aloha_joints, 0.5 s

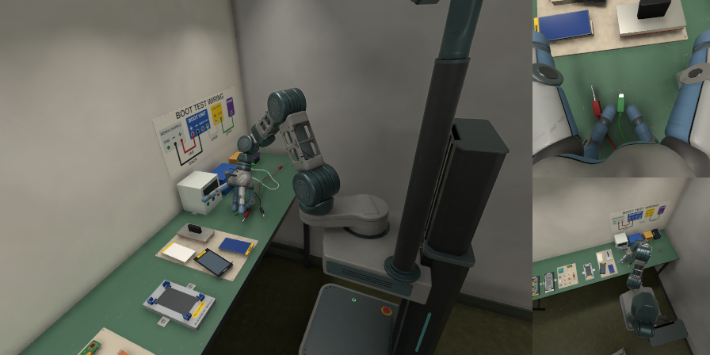R joints -24 55 24 116 -44 47 50, 540 72 28, 5 53 -85, 65 -66 -37, 134, tips 0 -126 136, 126 0 136, 0 27 158, -26 0 158. Torso joints 541. Base. Camera 6 752 635, 42 -76 -49, -89 -44 -9
[-0.416, 0.964, 0.415, 2.021, -0.764, 0.816, 0.871, 0.83, 0.000, -0.126, 0.136, 0.126, 0.000, 0.136, 0.000, 0.027, 0.158, -0.026, 0.000, 0.158, 0.541, 0.000, 0.000, 0.000]

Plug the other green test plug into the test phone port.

[-0.415, 0.964, 0.417, 2.022, -0.763, 0.815, 0.870, 0.78, 0.000, -0.126, 0.136, 0.126, 0.000, 0.135, 0.000, 0.018, 0.159, -0.018, 0.000, 0.159, 0.541, 0.000, 0.000, 0.000]
